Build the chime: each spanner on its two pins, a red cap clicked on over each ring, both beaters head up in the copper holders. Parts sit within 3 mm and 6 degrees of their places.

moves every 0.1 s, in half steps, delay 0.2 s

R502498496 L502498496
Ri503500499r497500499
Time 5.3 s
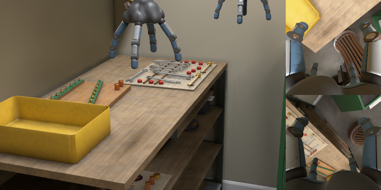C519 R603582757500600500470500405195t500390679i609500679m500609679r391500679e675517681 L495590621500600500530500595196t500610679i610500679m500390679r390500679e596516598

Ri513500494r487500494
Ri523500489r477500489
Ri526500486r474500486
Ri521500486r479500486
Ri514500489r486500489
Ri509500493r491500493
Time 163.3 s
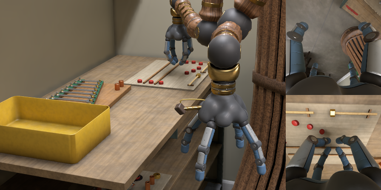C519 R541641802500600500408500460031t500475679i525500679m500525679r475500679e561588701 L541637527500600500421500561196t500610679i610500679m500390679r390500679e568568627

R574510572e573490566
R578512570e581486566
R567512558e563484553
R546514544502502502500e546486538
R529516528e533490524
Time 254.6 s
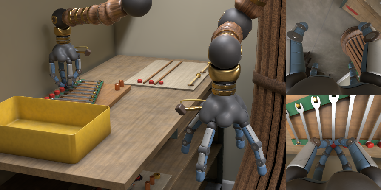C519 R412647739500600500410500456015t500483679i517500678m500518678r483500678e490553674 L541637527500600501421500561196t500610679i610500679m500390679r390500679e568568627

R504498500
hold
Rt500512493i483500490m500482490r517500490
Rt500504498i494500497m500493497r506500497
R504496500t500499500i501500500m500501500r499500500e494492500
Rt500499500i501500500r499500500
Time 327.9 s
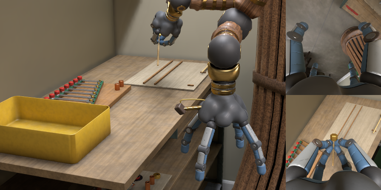C519 R512607767471566570565567463009t500486679i515502679m501515678r487499678e636559732 L541637527500600500421500561196t500610679i610500679m500390679r390500679e568568627

R445506477532482506500
R447508477532482506500
R449508479532484506500
R449508479532484506500
R449510479532482504500t501509495i492493495m493491495
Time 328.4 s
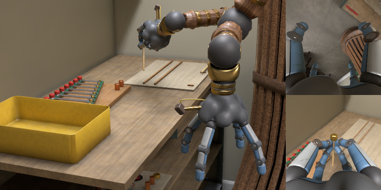C519 R496608761457541581565576496009t500486679i515502679m501515678r487499678e625565735 L541637527500600500421500561196t500610679i610500679m500390679r390500679e568568627

R447512479532482504500
R449512479530482506500
R455510482530484506500
R461510486528484505500
R469512488522488503500
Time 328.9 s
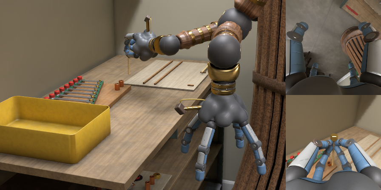C519 R480611756443514581560575529009t500486679i515502678m501515678r487499678e614571737 L541637527500600500421500561196t500610679i610500679m500390679r390500679e568568627

R476514491514492503500
R484514491506494502500
R492516496502498500500
R498510498
hold
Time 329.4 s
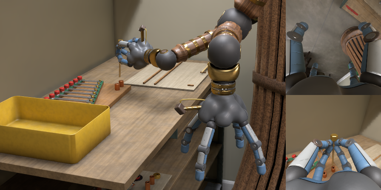C519 R472614753436500577555571545009t500486679i515502678m501515678r487499678e606575737 L541637527500600500421500561196t500610679i610500679m500390679r390500679e568568627

hold
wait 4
R504496500
hold
R504498498
hold
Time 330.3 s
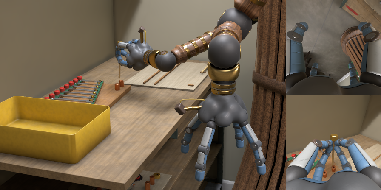C519 R472615753436501577555571545009t500486679i515502678m501515678r487499678e605575736 L541637527500600500421500561196t500610679i610500679m500390679r390500679e568568627

hold
hold
R502498500
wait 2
R502500498500500498500
R500504500500500492500
R500506500499500490500
R502504500498500492500i492493496m494491495r507506496
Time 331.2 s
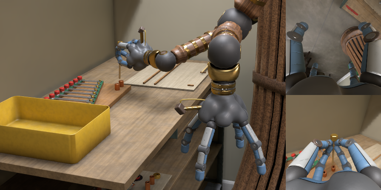C519 R472616753436502577556570545009t500486679i515502678m501515678r487499678e605575736 L541637527500600500421500561196t500610679i610500679m500390679r390500679e568568627

R502504500
R502506500
R502510500
R502510498
R504508498
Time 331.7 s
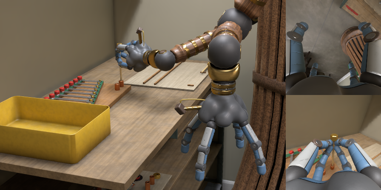C519 R471618753437505577559567544009t500486679i516502679m501515678r487499678e605575736 L541637527500600500421500561196t500610679i610500679m500390679r390500679e568568627

R504508498
R504510500
R502510500
R502508500
R502508498
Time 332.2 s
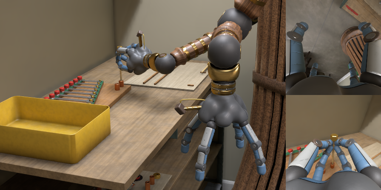C519 R471622753437505577559567544009t500486679i516502679m501515678r487499678e604576735 L541637527500600500421500561196t500610679i610500679m500390679r390500679e568568627

R502510498
R502510498
R502508498
R504506500
R504504500
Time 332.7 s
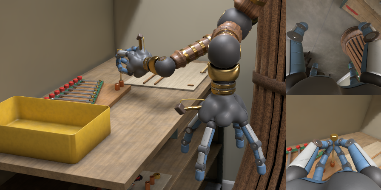C519 R471625753437505577559567544009t500486679i516502679m501515678r487499678e603576734 L541637527500600500421500561196t500610679i610500679m500390679r390500679e568568627

hold
hold
R502502498500500500500
R504502498500500502500
hold
hold
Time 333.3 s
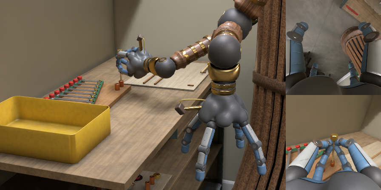C519 R471625753437505577559567544009t500486679i516502679m501515678r487499678e603577734 L541637527500600500421500561196t500610679i610500679m500390679r390500679e568568627

hold
R502500498t500505497i496496498m497496498r503503498
R502498498t500499500i499500500m500499500r501500500
R502498500i501500500m500501500r499500500
Rt500499500i502500500m499502500r498501500
R502500500502500500500t500498500i502499500m499503500r497501500
R504502498t500497500i503499500m499503500r497501500
R504504498t500491499i508498499m499509500r490501500
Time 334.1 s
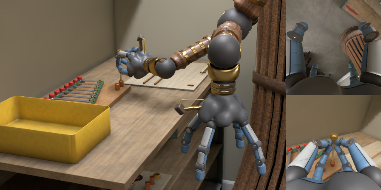C519 R472625753437504577559568544012t500484680i517503679m502516679r486498678e603577734 L541637527500600500421500561196t500610679i610500679m500390679r390500679e568568627

Ri508498499m499508500
R502500500i505499500m499505500r493501501
R502500500
Ri500499500
hold
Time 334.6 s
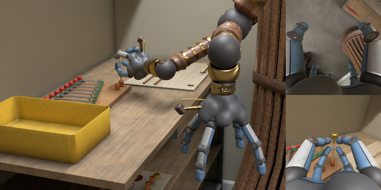C519 R472626753437504577559567545030t500475679i525501678m501525679r476499678e602577734 L541637527500600500421500561196t500610679i610500679m500390679r390500679e568568627

Rr499500500
hold
hold
hold
R517494481
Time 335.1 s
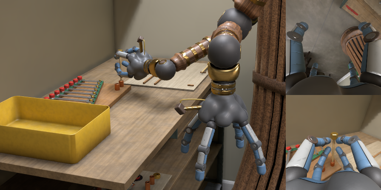C519 R472626753437504577559567545030t500475679i525500678m501525679r475500679e602577734 L541637527500600500421500561196t500610679i610500679m500390679r390500679e568568627

R532488464
R538482456
R538478458
R533466476498502500500
R530456500492504500500
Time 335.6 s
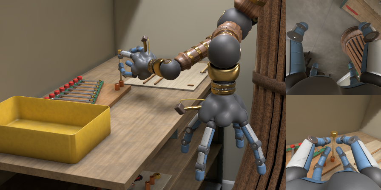C519 R477624747436504577559567545030t500475679i525500678m501525679r475500679e605576735 L541637527500600500421500561196t500610679i610500679m500390679r390500679e568568627

R541464528484510499500
R557478551476514499500
R567484562470518496500
R569484562470518496500
R567486560470518496500
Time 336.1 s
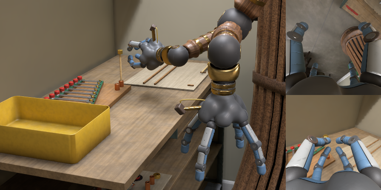C519 R488617750442515580562571532031t500475679i525500678m500525679r475500679e616570738 L541637527500600500421500561196t500610679i610500679m500390679r390500679e568568627

R565488559470518496500
R565488559470518496500
R565488559470518496500
R567488562470518496500
R569490564470518496500
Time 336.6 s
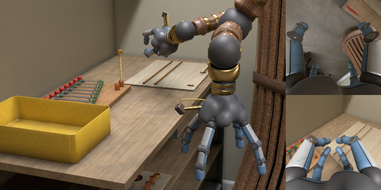C519 R507614767456541580568573499031t500475679i525500678m500525679r475500679e633557740 L541637527500600500421500561196t500610679i610500679m500390679r390500679e568568627

R569492564470518496500
R571492564470518496500e547456486
R569494564468518496500e545480446
R569498564468516496500e534500426
R571504564470516496500e521500449
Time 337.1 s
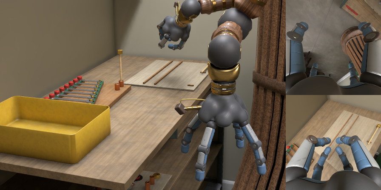C519 R525613784471564571568566467031t500475679i525500678m500525679r475500679e647544740 L541637528500600500421500561196t500610679i610500679m500390679r390500679e568568627

R571512564470518496500e509500474
R569520564470518496500e501502490
R567526564470518496500e499494514
R565532563470518496500e498484538
R565538561468518496500e495482548
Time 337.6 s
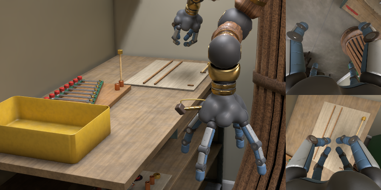C519 R545616802484584552562550439031t500475679i525500678m500525679r475500679e652544729 L541637527500600501421500561196t500610679i610500679m500390679r390500679e568568627

R567544562468516496500e489484550
R567548562470516496500e485488551
R567552562472518497500e479490555
R565552561472518495500e473494557
R561550557472516495500e467496556
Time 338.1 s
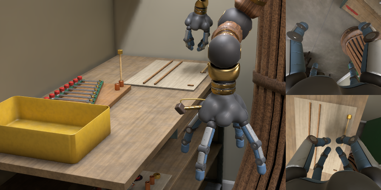C519 R563629819494596527552526418031t500475679i525500678m500525679r475500679e650539741 L541636528500600500421500561196t500610679i610500679m500390679r390500679e568568627

R554546549474514497500e465500552
R540538536482510497500
R529532524490506497500
R517524513496504500500
R510518505
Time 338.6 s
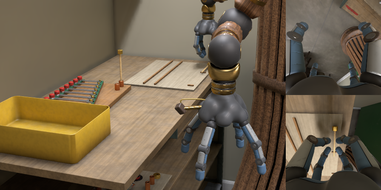C519 R578643833499600502540502408031t500475679i525500678m500525679r475500679e642539756 L541636528500600500421500561196t500610679i610500679m500390679r390500679e568568627

R504510500
hold
hold
hold
hold
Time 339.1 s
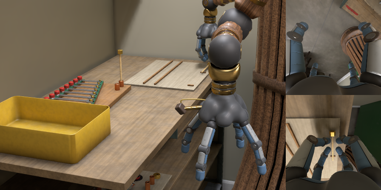C519 R580647835499600500538500408031t500475679i525500678m500525679r475500679e640540757 L542637527500600500421500561196t500610679i610500679m500390679r390500679e568568627

R500498498
R498498498
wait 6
R500512498500500498500
R498526498
R496530496
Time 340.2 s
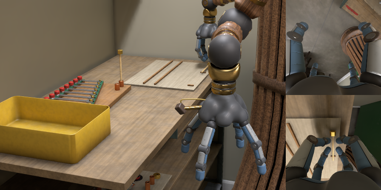C519 R580647835499600500538500408031t500475679i525500678m500525679r475500679e639540757 L542636528500600500421500561196t500610679i610500679m500390679r390500679e568568627

R498524496
R502518498500498500500
R502512498
hold
hold
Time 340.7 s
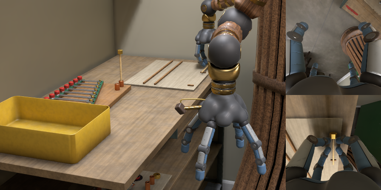C519 R579654835500600500539500408031t500475679i525500678m500525679r475500679e636542758 L541636528500600500421500561196t500610679i610500679m500390679r390500679e568568627

hold
R502504498t500505500i496500500m500496500r505500500
R502506498
R500504500t500505500i496500500m500496500
Rt500505500i496500500m500495500r505500500
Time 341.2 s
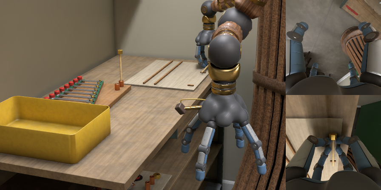C519 R580656835500600500539500408026t500477679i524500679m500523679r476500679e636543758 L542636528500600500421500561196t500610679i610500679m500390679r390500679e568568627

Rt500505500i496500500m500495500r505500500
R502502498t500505500i495500500m500495500r506500500
Rt500501500i495500500m500495500r506500499
Rt500499500i500500499m499499500r507500500
Rt500503499i497500498m499497498r504500498
